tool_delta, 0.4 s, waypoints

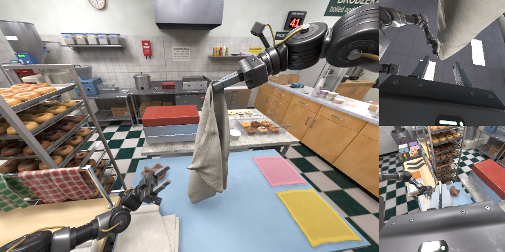R 86 96 391, -86 47 21, 16 -14 98, 3. L -90 431 328, 76 -63 12, -16 0 99, 58. Base. Head -12 32. Camera 1661, 0 52 85, 100 0 0

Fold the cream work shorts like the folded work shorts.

R500500500500500500497 L520505524500483499495 B500500500 E500500
